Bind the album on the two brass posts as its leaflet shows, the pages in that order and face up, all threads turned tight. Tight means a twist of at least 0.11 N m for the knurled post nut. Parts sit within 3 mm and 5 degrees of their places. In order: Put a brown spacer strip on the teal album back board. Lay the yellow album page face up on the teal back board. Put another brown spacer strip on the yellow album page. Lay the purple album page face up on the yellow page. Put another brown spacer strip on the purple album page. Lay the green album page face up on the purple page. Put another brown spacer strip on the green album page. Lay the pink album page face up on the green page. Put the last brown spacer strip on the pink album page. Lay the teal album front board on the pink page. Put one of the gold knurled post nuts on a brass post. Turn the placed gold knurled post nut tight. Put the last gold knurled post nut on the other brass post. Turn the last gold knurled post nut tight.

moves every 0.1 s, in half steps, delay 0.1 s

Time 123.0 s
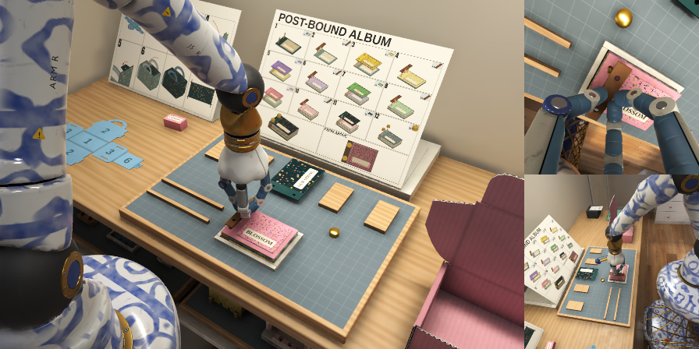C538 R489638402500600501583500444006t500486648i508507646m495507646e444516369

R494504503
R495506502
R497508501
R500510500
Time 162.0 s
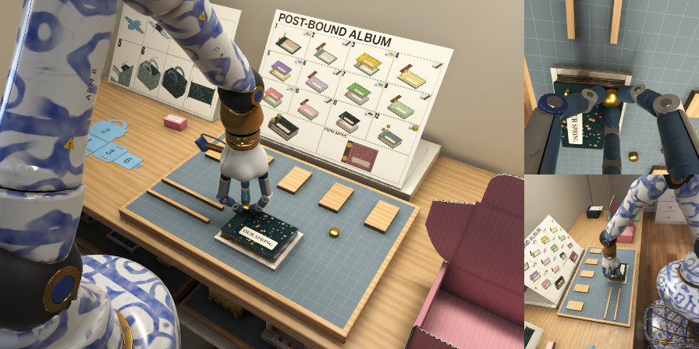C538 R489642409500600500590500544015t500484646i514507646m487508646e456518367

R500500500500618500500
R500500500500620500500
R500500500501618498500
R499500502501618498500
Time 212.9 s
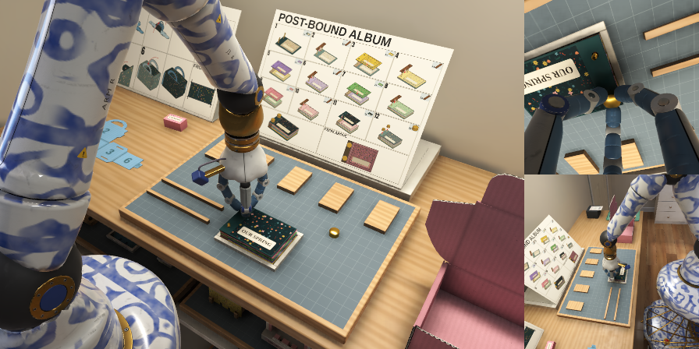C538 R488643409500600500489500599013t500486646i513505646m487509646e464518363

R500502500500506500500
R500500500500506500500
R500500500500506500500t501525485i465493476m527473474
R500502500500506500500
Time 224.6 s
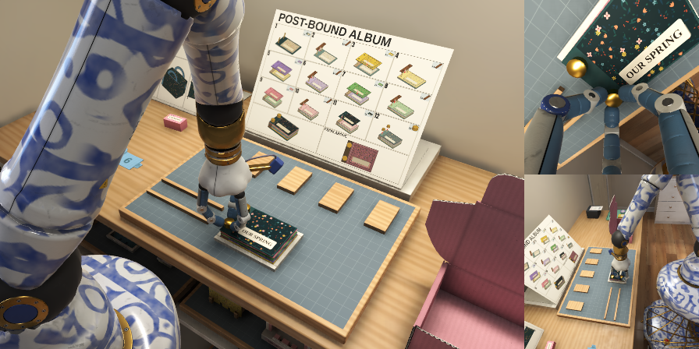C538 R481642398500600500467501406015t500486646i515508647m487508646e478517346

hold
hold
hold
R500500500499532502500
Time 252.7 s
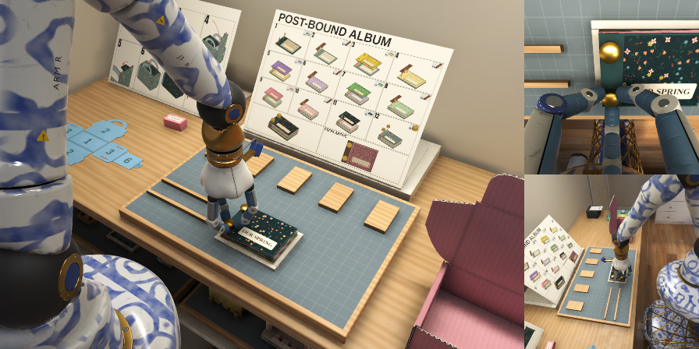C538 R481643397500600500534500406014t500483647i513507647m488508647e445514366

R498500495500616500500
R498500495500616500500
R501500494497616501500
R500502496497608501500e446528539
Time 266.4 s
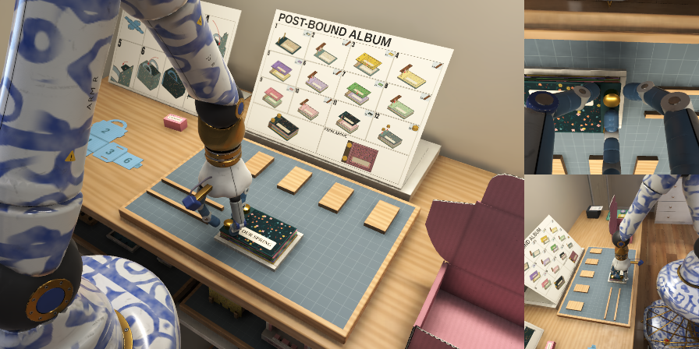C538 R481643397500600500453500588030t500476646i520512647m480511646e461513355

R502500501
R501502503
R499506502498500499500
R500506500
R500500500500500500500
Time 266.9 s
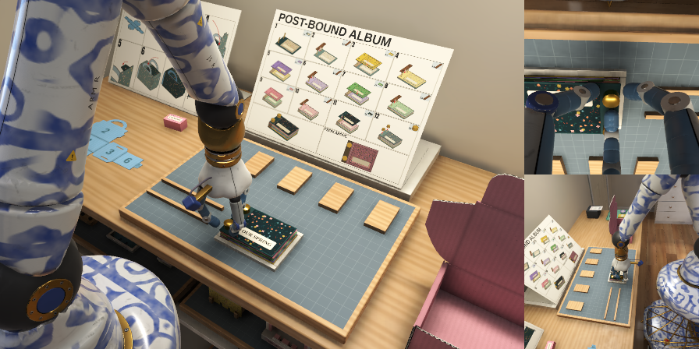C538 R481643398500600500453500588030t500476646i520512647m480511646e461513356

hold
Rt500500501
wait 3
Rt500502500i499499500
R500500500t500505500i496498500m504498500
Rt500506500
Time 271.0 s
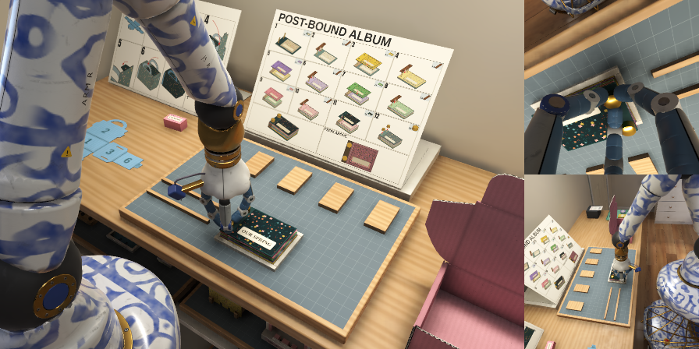C538 R481643398500600500498500600013t500487646i514504645m489511645e458513358

R500502500500508500500i466493476m524473476
R502502501500508500500
R502500501502508501500i466494477m524472476
R502500501502508501500
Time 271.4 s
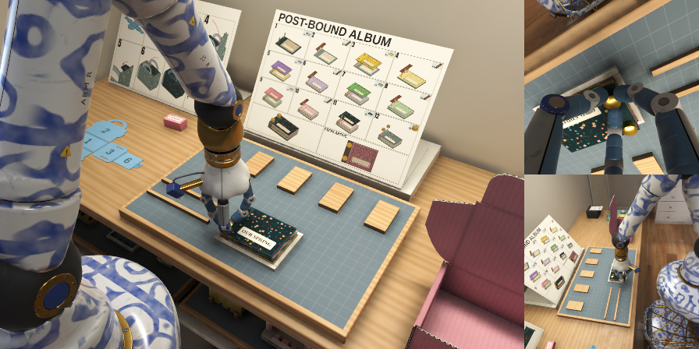C538 R481643398500600499504501600012t500487646i513504645m488511645e458513358

R502502501500508500500t501524485i466495477m523471476
R502502501500508500500
R502500501500508500500
R502500501500508500500t501524486i466496478m523470476
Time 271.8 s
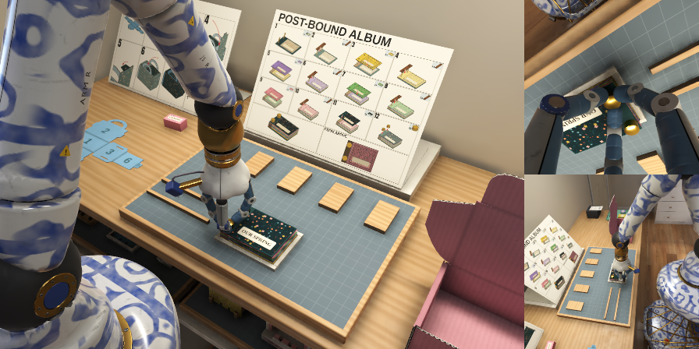C538 R481643398500600500509500600012t500487646i513504645m488511646e458513358

R502500501500508500500
R502502501500508500500
R502502501502508501500
R503500499502508501500t501524485i466497478m523470475
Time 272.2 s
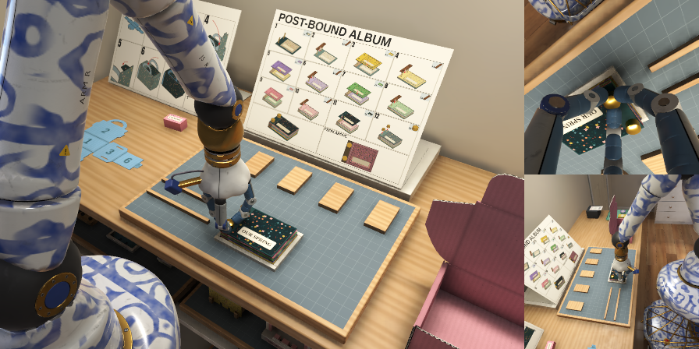C538 R481643398500600499514501599012t500487646i513504645m488511646e457513359

R503500499500508500500
R502500501500508500500
R502502501500508500500
R503502499500508500500
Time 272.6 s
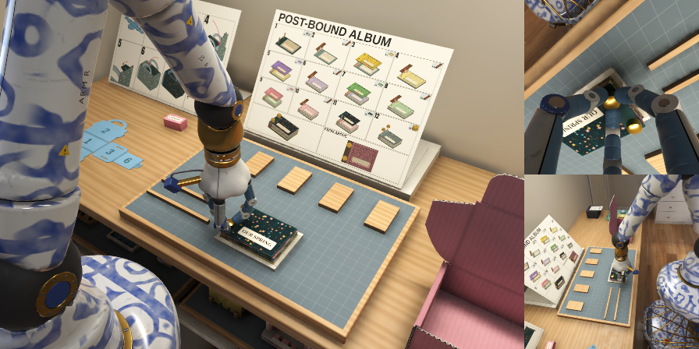C538 R481643398500600500519500598013t500487646i511506645m486510646e457513359

R503500499500508500500
R500500500500498500500
R500500500500496500500
Ri488474485m524502487
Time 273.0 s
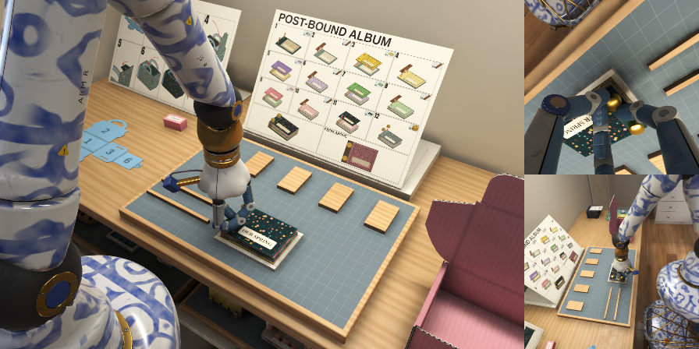C538 R480643397500600499520501598011t500490644i488512634m490490638e457513359

Rt500520487i502484499
Rm525502487
Rt500521487i497487494m526500486
Rt500519490i495488494m525498486
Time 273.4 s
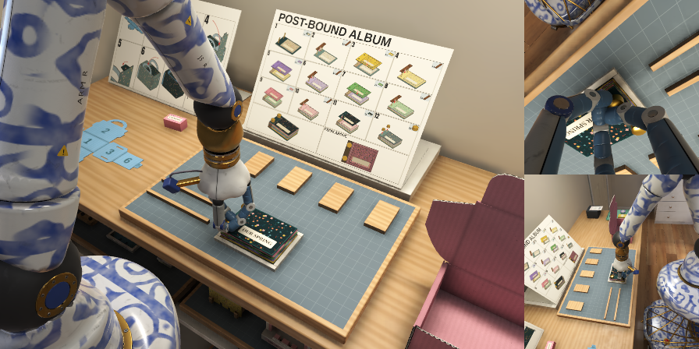C538 R481643397500600499520501598007t500492644i488504634m490490639e457513358

R503498506503500499500t500512493i504494501m517503493
R502496508503490499500t500495500i519503509m501512502
R504496509503462499500t500483503i529509512m490519506
R503498506500438500500t500487501i528510511m489518506
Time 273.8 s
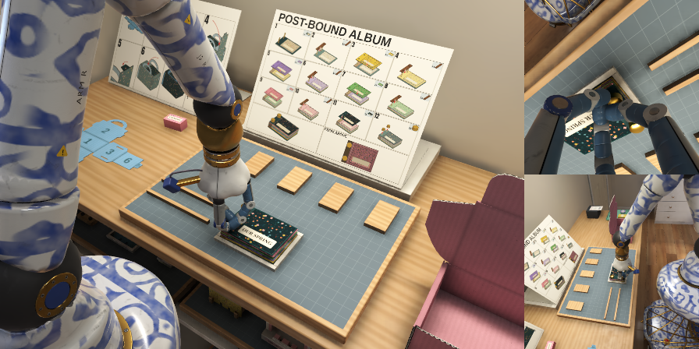C538 R481642397500600500514500599005t500488646i496504638m489493641e457513358

R500500504500426500500t500490501i526510509m490515505
R498504503500422500500t500497500i525509508m496508502
R498506503500424500500i525509508m499504501
R499508502498434499500t500501500m501501500
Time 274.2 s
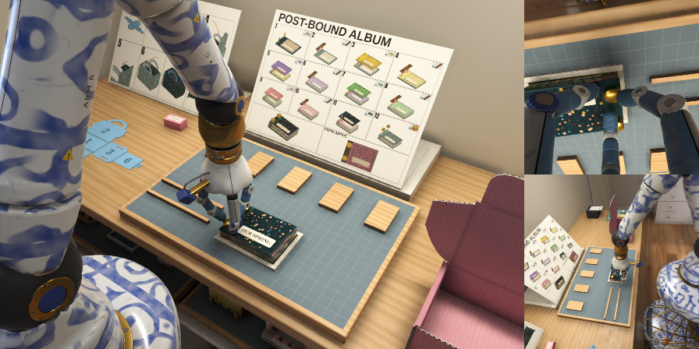C538 R481642398500600501462499592031t500476647i519511646m479511647e460513356

R500502500500462500500i499500500
R500500500500486500500i492497498
R500500500500498500500i491497498
hold
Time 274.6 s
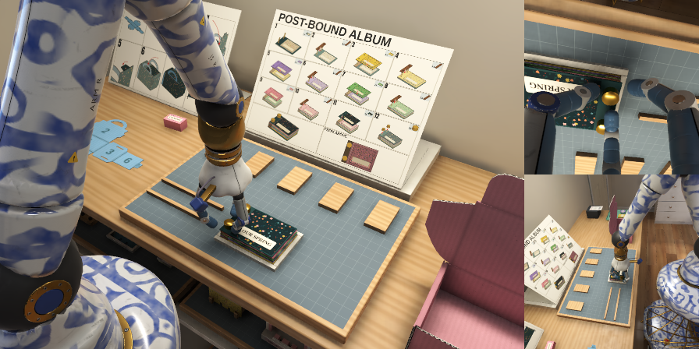C538 R481643399500600501441500580034t500477647i524513647m479512647e462513355

hold
R499500497
R499502497
R501504498
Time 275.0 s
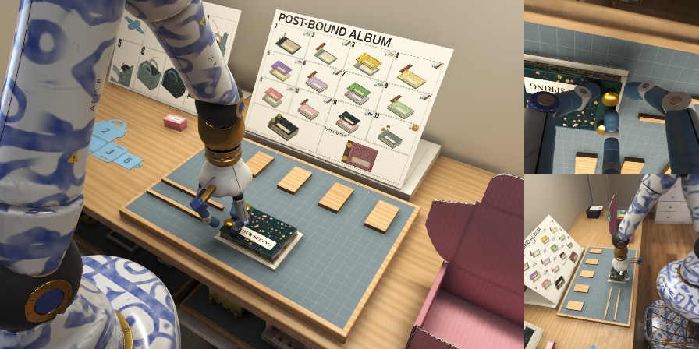C538 R481643398500600501441500581031t500477647i521512647m479512647e462513355

R501504498497500501500
R500500500500500500500
Rt500499500
hold
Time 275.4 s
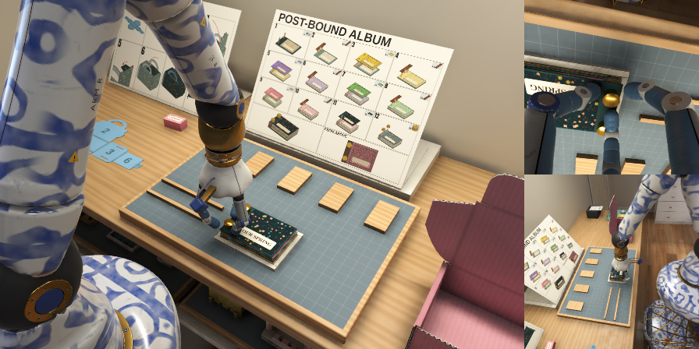C538 R481643398500600500441500581031t500477647i521512647m480512647e462513355

Rt500499500
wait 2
Rt500503500i497498500m503498500
Rt500505500i495497500m505497500
hold
Rt500505500i495497500m505497500
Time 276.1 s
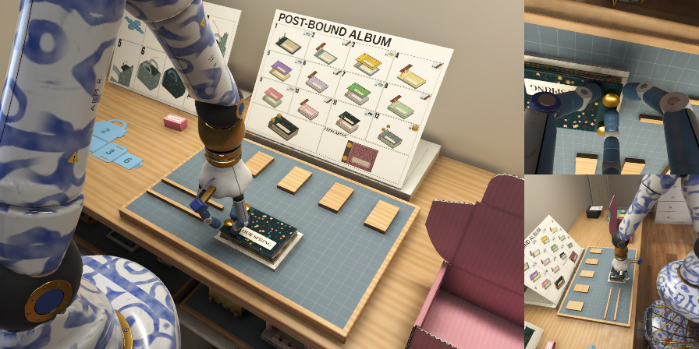C538 R481643398500600501441500581026t500479646i519511647m482510647e462513355

Rt500505500i495497500m505497500
Rt500505500i499500500m505497500
Rt500505498i492495496m507496496
R500502500t500515492i480488487m519489487
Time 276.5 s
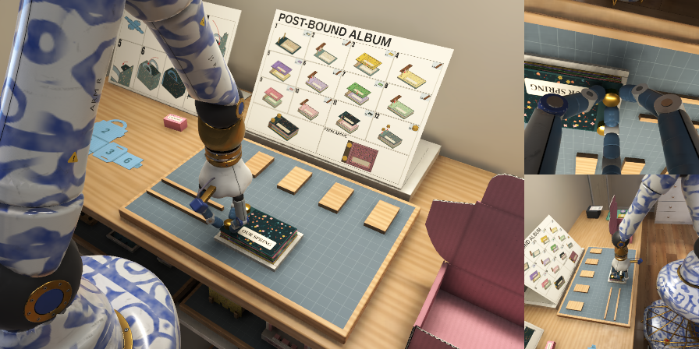C538 R481643398500600501441500581018t500483647i515510648m486508648e462513355

Rt500523485i471483478m529483477
Rt500519489i478487485m523486483
Rt500517491i479487487m521486485
Rt500517491i479486486m522486485
R500502500t500518490i478486485m523485484
hold
Rt500520488i476485483m525484481
R500500500t500522487i473483480m527483478
Rt500524485i471482478m529481476
hold
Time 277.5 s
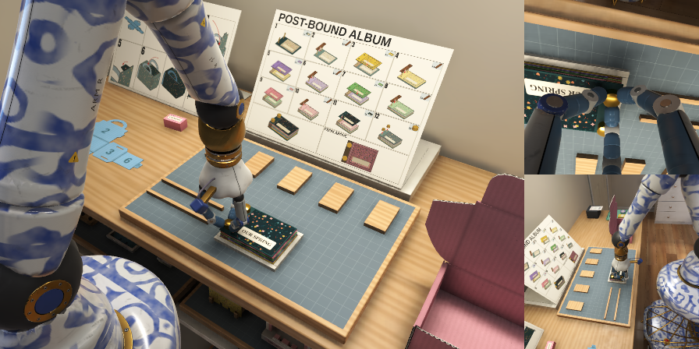C538 R481643398500600500441500581013t500485646i512508646m488507646e462514356

R500502500500502500500i472482478
R500502500500512500500
R500500500500524500500
R500502500500528500500
R500502500500530500500
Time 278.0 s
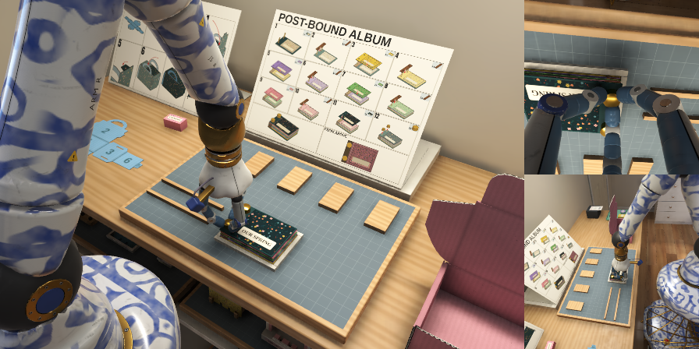C538 R481643398500600500450500587013t500485645i513507646m489508646e462514356

R500500500500528500500
R498500499500528500500i470485478m526478476
R498500499500526500500
R498502499500520500500i468488478m525476476
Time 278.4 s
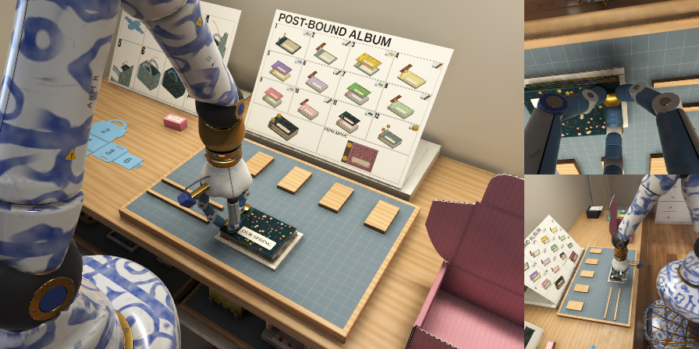C538 R481643398501600500469500595013t500485646i515505646m490509646e460513357

R500502500500512500500
R498500499500508500500
R498500499502506501500i467490478m524476476
R500502500502506501500
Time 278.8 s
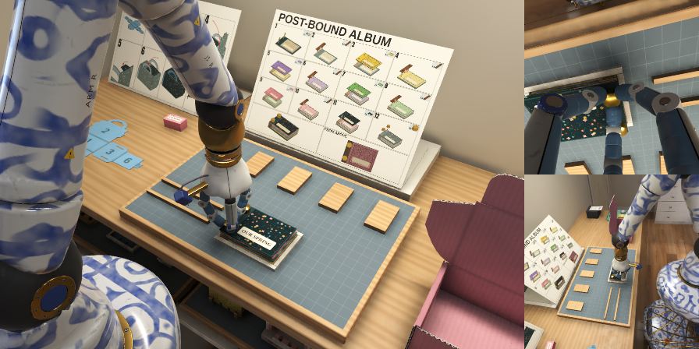C538 R481643398501600500477500597013t500485646i515504646m490509646e460513357

Ri467491478m524475476
R497500501500504500500
R498500499500506500500m524474476
R500500500500498500500
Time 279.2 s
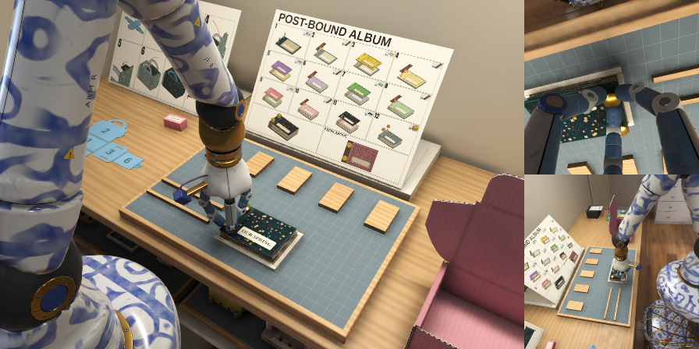C538 R481643398500600501481500598013t500485645i514505646m490509646e460513357

Ri467492478m523473475
hold
hold
Ri467493478m523473475
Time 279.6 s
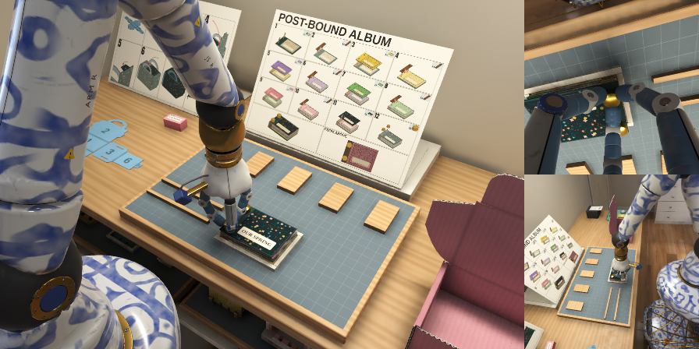C538 R481643398500600500478500598013t500485645i514505646m489509646e460513357

hold
hold
hold
Ri472486480m523473476
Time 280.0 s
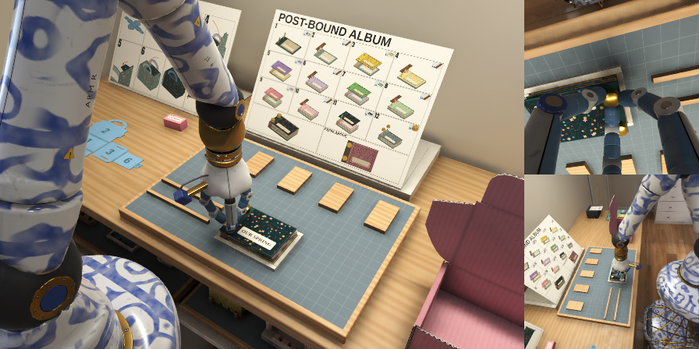C538 R482643398500600501478500598010t500485645i501513641m489503644e460513357

Rt500518489i494483492m524496485
hold
Rt500493504i518498512m498513507
Rt500493503i515497511m500511507
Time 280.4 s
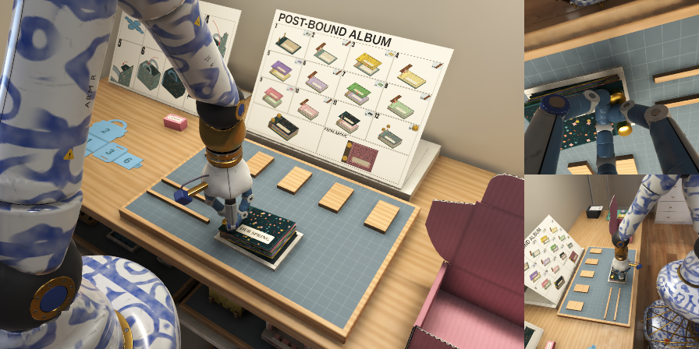C538 R482643398500600500479500598005t500489644i492507636m492494640e460513357

Ri514497510m501510505
Ri511496508m506508503
Ri510496507m509505500
Rt500506498i508496504m513503496
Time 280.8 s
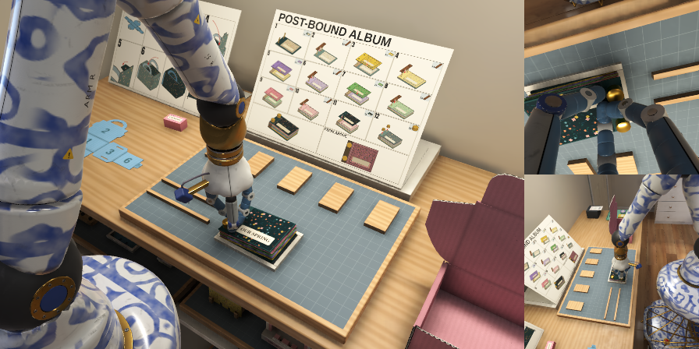C538 R482642398501600501479499598010t500483647i493505640m486498648e459513357

Rt500517492i496489494m525496485
Rt500524486i487484484m535490473
R500500500500500500500t500524485i484482482m536490472
R501498503t500518490i489484488m529495481
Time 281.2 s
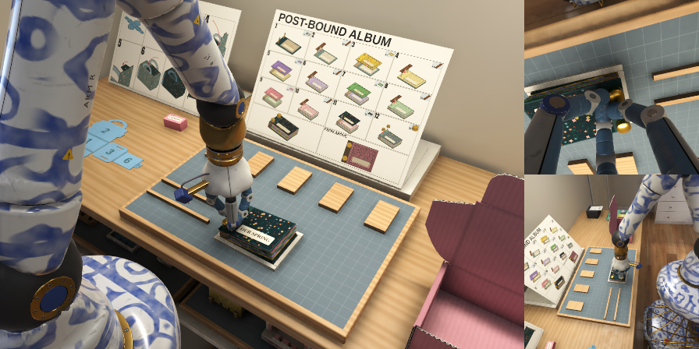C538 R482642398501600501479499598005t500490644i492505639m491493644e459513356

Rt500513493i493487492m526498485
Rt500509495i496489495m522500489
R500500500t500506497i500492498m518503493
Rt500502499i505494501m513505496
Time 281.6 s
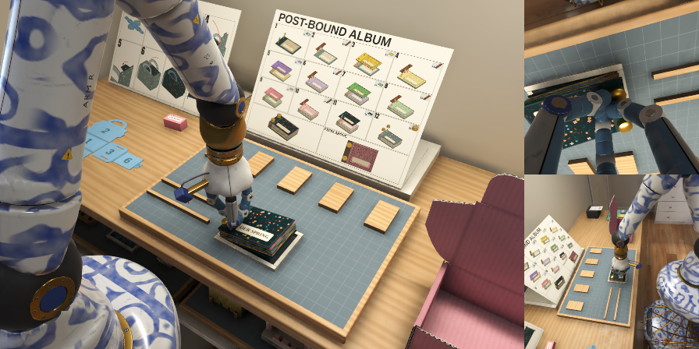C538 R482642398501600501479499598004t500490644i493504640m490493645e459513356

Rt500501500i506495502m511506498
Ri506495502m510505498
Rt500502499i505495501m511504497
Rt500504498i504495500m512503496
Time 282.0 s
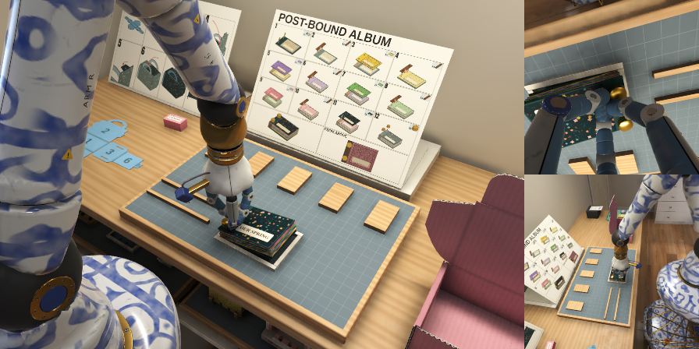C538 R482642398501600501479499598004t500489645i495504641m489494646e459513356

Rt500500499i506500502m506500497
Rt500486502i521509506m491508501
Rt500470502i537517507m474519502
Rt500468501i540519506m470521501
Rt500475499i541517506m479520500
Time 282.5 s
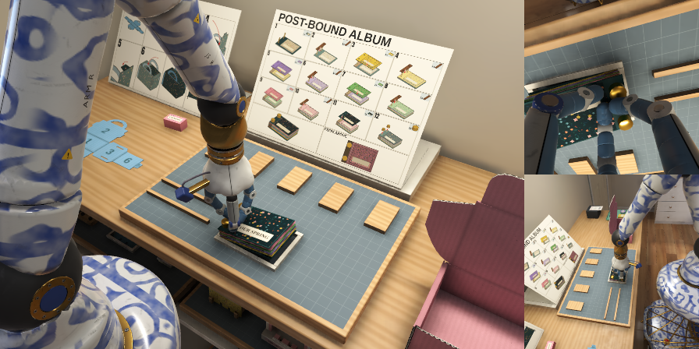C538 R483642398501600501479499598019t500475647i502508640m481502647e459513356

Rt500490499i534514502
Rt500499500i512504500
Ri501500500m499504500
Ri496498500
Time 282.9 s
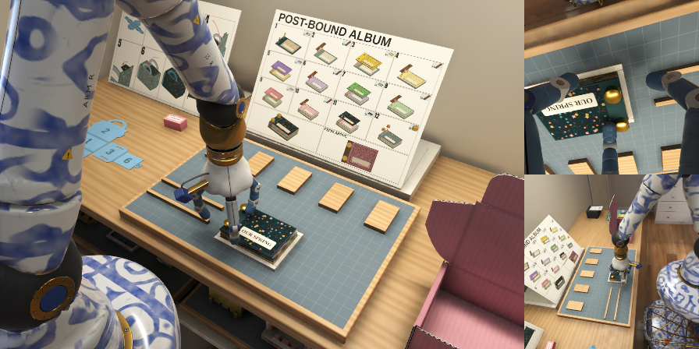C538 R482642398501600501479499598079t500453646i544525646m461520647e459513356

Rt500501500i496498500m500503500
R499496502m500504500
R497488501499500502500
R497470501503500499500m501504500
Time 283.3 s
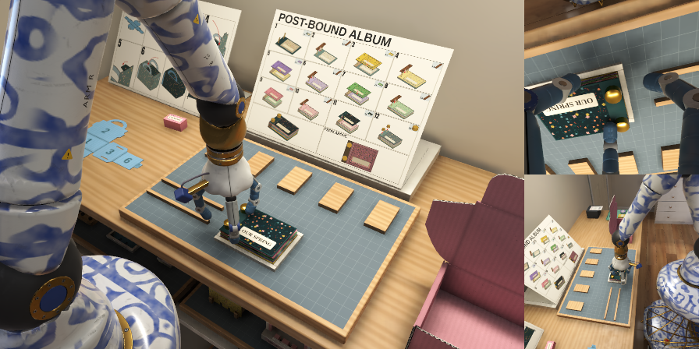C538 R482642398501600501479499598075t500454646i540523646m461521647e459513356

R499448502510500494500
R503438506518500487500m501500500
R509440517526500482500m500498500
R518448526530500480500
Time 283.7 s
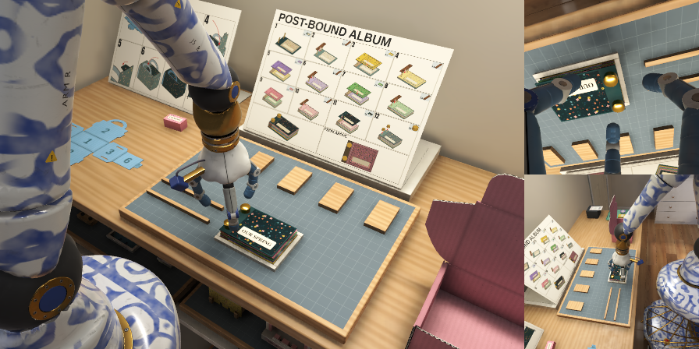C538 R482632399505600508479493598075t500455646i540523646m462524647e453508348

R523456533531500481500
R524464539531500481500
R528468543532500479500
R528470543533500477500
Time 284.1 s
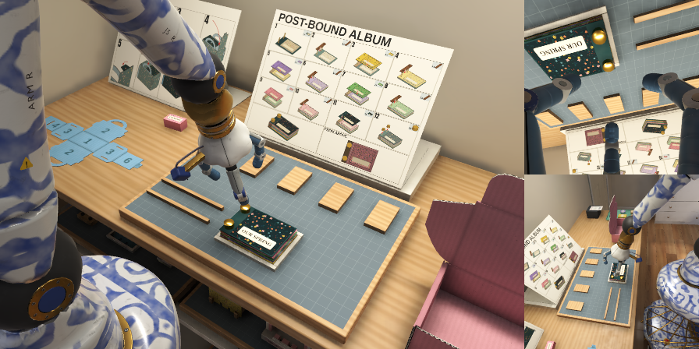C538 R487623407519593530477474594075t500455646i540523646m461523647e447505339

R528470543533500477500
R527470542532500479500
R528470543532500479500
R530472540532500479500
